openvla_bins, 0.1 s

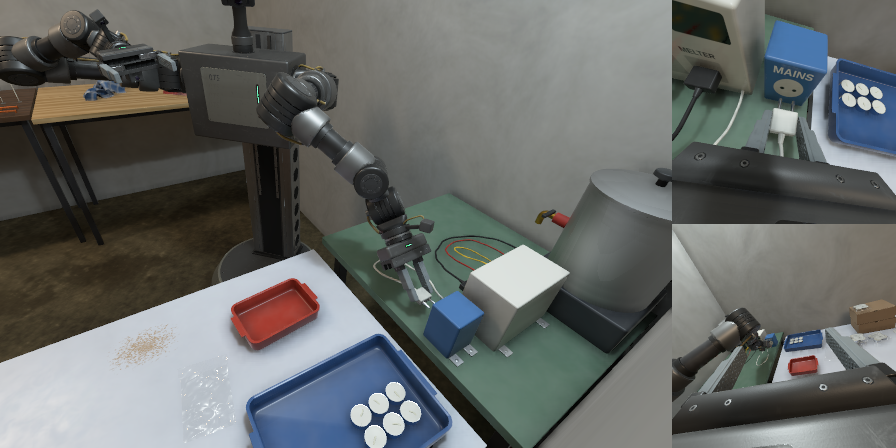R -421 -338 735, 70 50 -51, -71 46 -53, 110. L 188 152 743, 36 93 -9, -84 28 -47, 34. Base. Camera 604, 5 -81 -58

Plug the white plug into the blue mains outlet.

128 128 128 128 128 128 255 131 131 125 128 128 128 48 128 128 128
